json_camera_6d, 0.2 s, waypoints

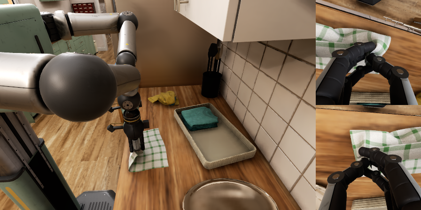R -84 175 690, 5 83 55, -17 -54 82, 0, tips 0 -7 144, 23 -7 143, 0 9 149, -23 -5 144. L -119 98 810, 5 83 55, -23 -53 82, 0, tips 0 5 144, 23 2 144, 0 -12 148, -23 6 143. Base. Camera 1524, -4 -83 -55
{"right": {"position": [-0.084, 0.175, 0.690], "rotation": [-0.984, 0.134, -0.117, -0.171, -0.539, 0.825], "gripper": 0.000, "thumb": [0.000, -0.007, 0.144], "index": [0.023, -0.007, 0.143], "middle": [0.000, 0.009, 0.149], "ring": [-0.023, -0.005, 0.144]}, "left": {"position": [-0.119, 0.098, 0.810], "rotation": [-0.973, 0.165, -0.163, -0.227, -0.527, 0.819], "gripper": 0.000, "thumb": [0.000, 0.005, 0.144], "index": [0.023, 0.002, 0.144], "middle": [0.000, -0.012, 0.148], "ring": [-0.023, 0.006, 0.143]}, "base": [0.000, 0.000, 0.000]}

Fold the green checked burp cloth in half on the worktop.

{"right": {"position": [-0.072, 0.172, 0.691], "rotation": [-0.984, 0.125, -0.124, -0.172, -0.534, 0.828], "gripper": 0.000, "thumb": [0.000, 0.003, 0.139], "index": [0.023, -0.006, 0.144], "middle": [0.000, -0.007, 0.143], "ring": [-0.023, -0.006, 0.143]}, "left": {"position": [-0.106, 0.093, 0.809], "rotation": [-0.973, 0.150, -0.173, -0.227, -0.532, 0.816], "gripper": 0.000, "thumb": [0.000, -0.007, 0.137], "index": [0.023, 0.004, 0.143], "middle": [0.000, 0.003, 0.142], "ring": [-0.023, 0.006, 0.143]}, "base": [0.000, 0.000, 0.000]}
